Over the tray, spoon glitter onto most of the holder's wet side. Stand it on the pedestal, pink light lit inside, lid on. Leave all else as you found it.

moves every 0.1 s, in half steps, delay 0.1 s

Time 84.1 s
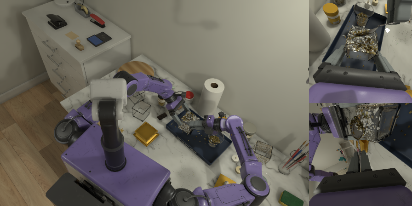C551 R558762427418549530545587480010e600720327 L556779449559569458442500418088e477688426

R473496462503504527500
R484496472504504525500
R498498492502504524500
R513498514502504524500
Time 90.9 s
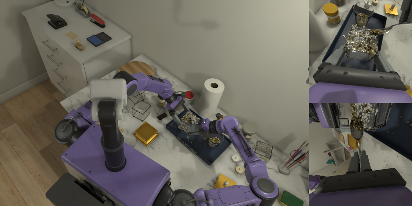C551 R556763418428565526561576480010e603710322 L556779449559569458442500418088e477688426

R530498540502504524500
R532498544503504523500
R532496541503504523500
R528496536503504523500
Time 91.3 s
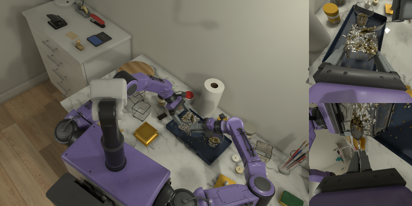C551 R560763424420553529549585480010e602714326 L556779449559569458442500418088e477688426

R512496516503506523500
R497498494503506523500
R482498471503506523500
R477496459503504523500
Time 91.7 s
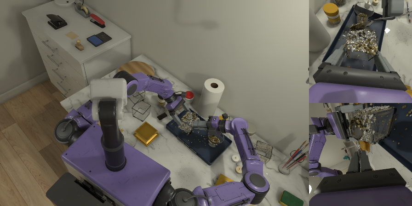C551 R563762428415542532537591480010e600718329 L556779449559569458442500418088e477688426

R472496456503504523500
R472496456503504523500e505526455
R478498466502502524500
R489498480502502524500
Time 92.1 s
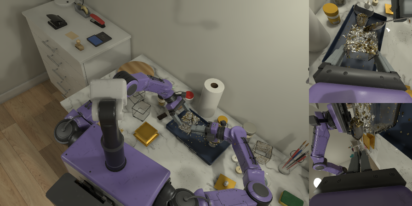C551 R559762421411530535524595481010e602721321 L556779449559569458442500418088e477688426

R507498504502504524500
R519496523500506521500
R528488523488508509500
R532478512473512494500
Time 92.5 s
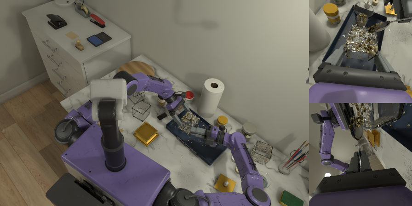C551 R559762420409516537510598481010e601726320 L556779449559569458442500418088e477688426

R533468496456516477500
R530464485445518466500
R529462482439518462500
R528466484435518460500
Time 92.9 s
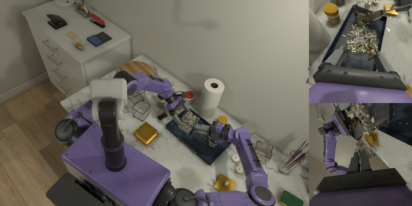C551 R564757421414532539515590460010e603718318 L556779449559569458442500418088e477688426

R527474490433520460500
R526482492433520460500
R526490494433520460500
R527496497435520460500
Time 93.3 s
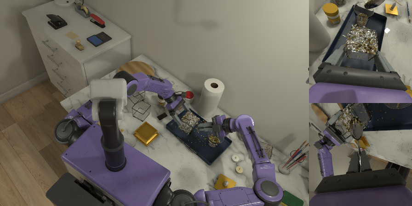C551 R569753418429564529527563427010e603703320 L556779449559569458442500418088e478688426

R525508501436520459500
R524518502436518459500e462452587
R520526505442516464500e458464586
R516526504454514471500e462482578
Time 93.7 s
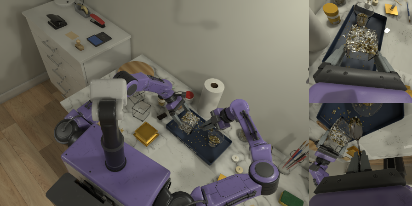C551 R574753418450586507528524407010e599692331 L556779449559569458442500418088e478688426

R510518503471510481500
hold
hold
hold
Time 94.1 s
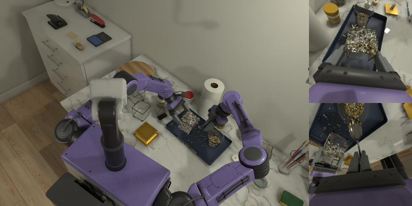C551 R576757419462592491524500403010e593689341 L556779449559569458442500418088e477688426

R498500499
hold
hold
R500500500
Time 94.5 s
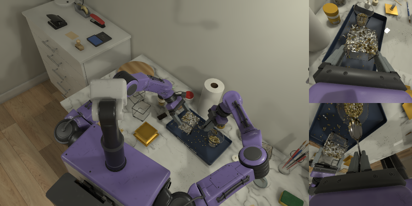C551 R576757419462592491523500403009e593689342 L556779449559569458442500418088e477688426

R500502500
hold
hold
hold
hold
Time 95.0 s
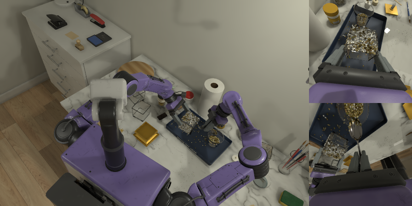C551 R576757419462592491524500403009e593689342 L556779449559569458442500418088e477688426

L494492506504502505500
L489486515510506510500
L480474530519510523500
L474468541528514532500e513478477
L473462547533516539500e511482481
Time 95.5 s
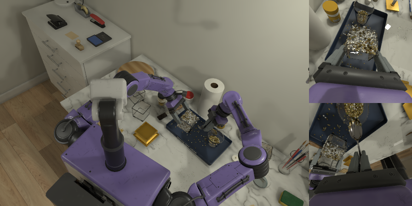C551 R576757419462592491524500403009e593689342 L555778451554574460440500420088e479687424

L476464546535520539500e508490486
L486470540534522533500e512504491
L495476534531524527500e515514495
L501484526528526523500e515522495
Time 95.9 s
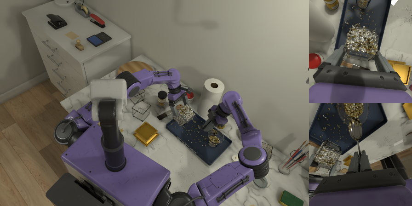C551 R576757419462592491524500403009e593689342 L550772459531591472431501427088e481685421

L503486523528528520500e515526497
L506490517526530519500e515530495
R498498499 L509488517527532518500e517532494
L513490514530536517500e518532492
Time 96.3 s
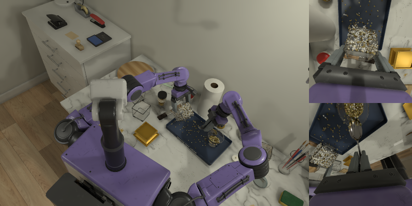C551 R576758419462592491524500403009e593689342 L551770464514598484420502440088e483689420

L517490514532542516500e517530491
L523492508535550515500e516522488
L527494506537556512500e515506486
L531498499539560508500e511484481
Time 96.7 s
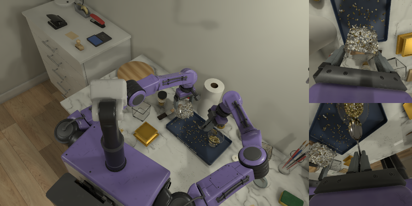C551 R576757419462592491523500403009e593689342 L554768466501600501408502461088e486694418

L532498493541564505500e503460483
L532498484540568502500e495446485
L528500479538568499500e490442494
L522500478531558499500e485452498
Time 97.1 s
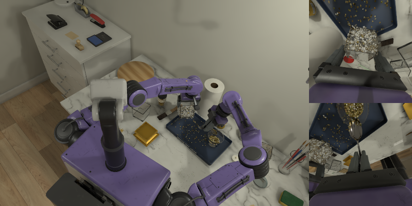C551 R576757419462592491524500403009e593689342 L559769466501597525400502497088e487690415

L515500481522542499500e486468504
L509498489513524498500e493484505
Le495492504
hold
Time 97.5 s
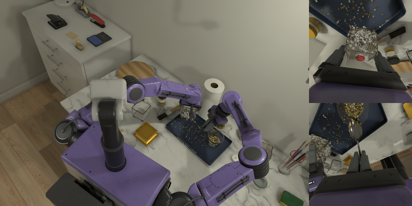C551 R576757419462592491524500403009e593689342 L562769463511592537403501526088e485684415

hold
hold
hold
L499498497502500501500
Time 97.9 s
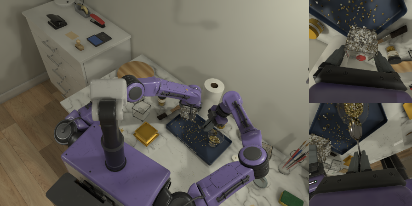C551 R576757419462592491524500403009e593689342 L563769463512592538404501527088e485683415

hold
R498500499 L497494498499502502500
R497502501497504498500 L492484498496512502500e486490517
R495508501493512492500 L484472496494526503500e464474530
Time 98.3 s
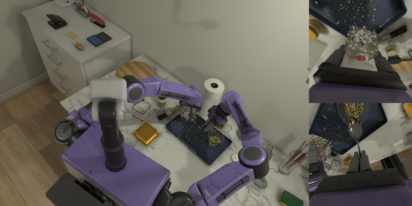C551 R576757419462592491524500403009e593689342 L562769463511592538404501527088e485683415

R489518503486526480500 L468456488488548505500
R484530504482542467500 L451446481484568504500
R481542505476556457500 L431444472482582503500
R480548507476564449500 L420450463484590500500
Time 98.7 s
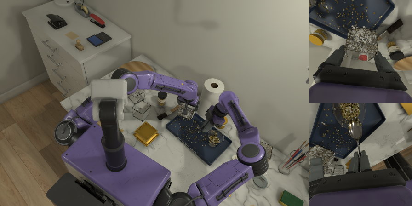C551 R575760419469594489511492401009e591687344 L558764461517594529413501549088e476677421

R484554507480570447500 L409462457487592495500e355476576
R490556506484570443500 L405472453487594490500
R494556503492572442500 L398482449489592487500
R495558501495568444500 L394488448491592483500
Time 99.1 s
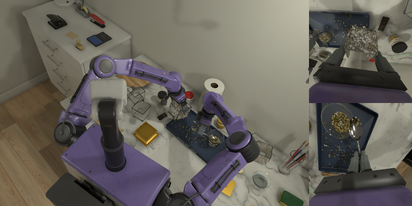C551 R572769421494599484468483407010e582681353 L544757454529595509450507586088e452671434

R497566501499558453500e435502557 L387498447494592478500
R500578500500544463500e449526554 L385506448494592474500
R500590500501526478500e468544544 L383516447497590468500
R500592500500514488500e482556536 L384526450499586465500
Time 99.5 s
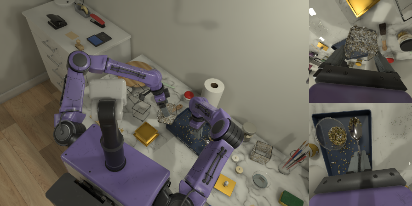C551 R571781421516597480434496425010e570680363 L526755446539591486503513599088e425679442

R500580500 L388536454501582462500
R498560499 L398542460501574462500
R500538500 L420540470500558468500
R501522498 L447532479500538477500
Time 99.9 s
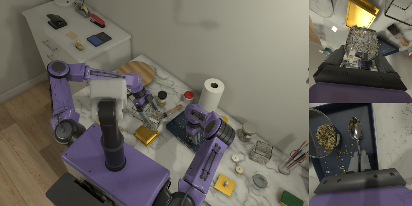C551 R571795421520596479429499429010e568689368 L507761438546582466551506586088e402694442

L472518489500520488500
L490508494
hold
hold
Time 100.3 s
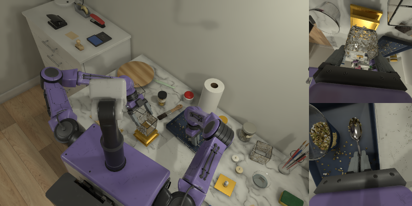C551 R571798421520596479429499429010e568691369 L500765435548577458566500575088e395700439

L500498500498500499500
hold
hold
hold
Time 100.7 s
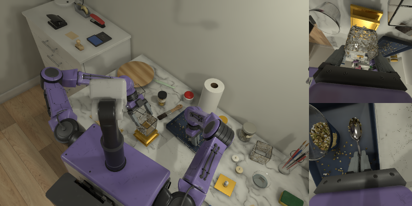C551 R571798421520596479429499429009e568691369 L500765435548577458566500575088e395700439

hold
hold
hold
R501500498
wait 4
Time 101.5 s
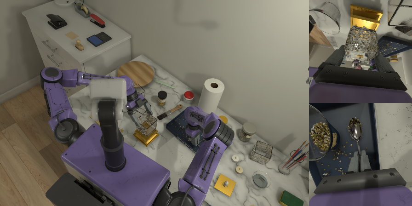C551 R571798421520596479429499429009e568691369 L500765435548577458566501575088e395700440

hold
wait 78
R500500500501500498519 L498504499
L498508499
L498518499
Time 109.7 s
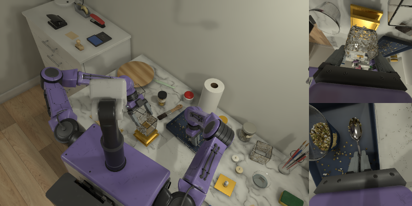C551 R572798421520596479429499429021e568691369 L500765435548577458566500575088e395700440

L500522500501502498500
L499524497
R500496500 L499524497
R501482498 L498518499
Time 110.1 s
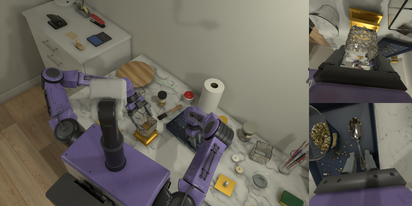C551 R572798421521596479429500429028e568690369 L500769435548577458567500575088e396701440

R501462498 L500512500
R501432498
R501412498499500502500
R500416500
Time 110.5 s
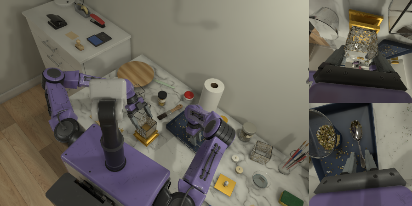C551 R572792421521596480429500429028e568687367 L500771435547577458567500575088e396701440

R500438500
R500468500
R500486500500500500500
hold
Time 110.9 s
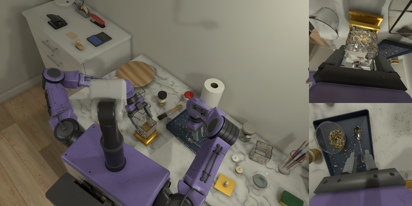C551 R572780421520596479429500429028e568679364 L500771435547577458567500575088e396701440

hold
hold
hold
hold
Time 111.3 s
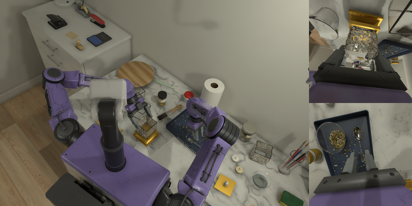C551 R572780421520596480429500429028e568679364 L500771435547577458567500575088e396701440

R501500503
hold
hold
hold
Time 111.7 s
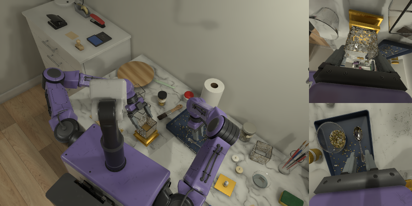C551 R572780421520596480429500429028e568679364 L500771435547577458567500575088e396701440

hold
hold
hold
hold
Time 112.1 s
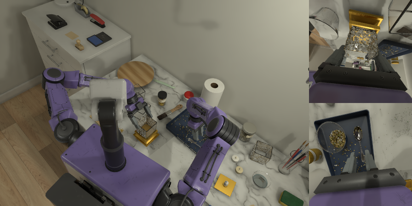C551 R572780421520596480429500429028e568679364 L500771435547577458567500575088e396701440

hold
L500506500500500500510
hold
hold
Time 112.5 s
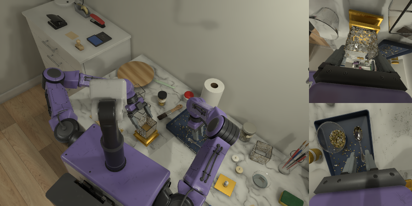C551 R572780421520596480429500429028e568679364 L500771435547577458567500575093e397701440

L500500500501498498500
L497496501
L493488505
L487476511
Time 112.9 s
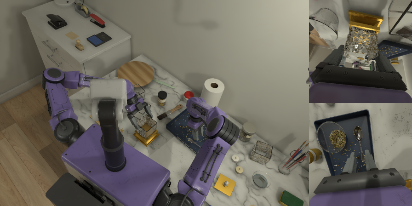C551 R572780421520596479429500429028e568679364 L500772435548577458566500575094e396702440

L476460521
L471450527
L473456524e474502485
L481468517
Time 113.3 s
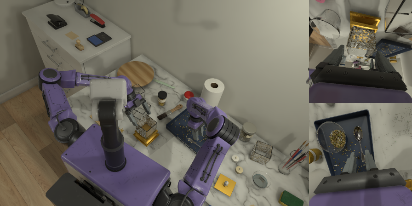C551 R572780421520596479429500429028e568679364 L496766438548577458566499575094e392701438

hold
L495494504
hold
hold
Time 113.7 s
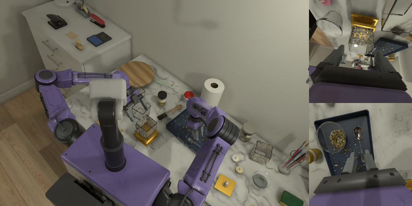C551 R572780421520596480429500429028e568679364 L494762440548577458566500575094e390701437

hold
L501500498 B499500501
B491500509
B477500524
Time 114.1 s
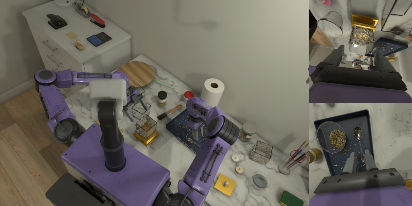C551 R571780421520596479430500429028e568679364 L493762440548577458566500575094e390701436

R497498498 L495498497 B462499538
B456499542
B461499537
B476500522
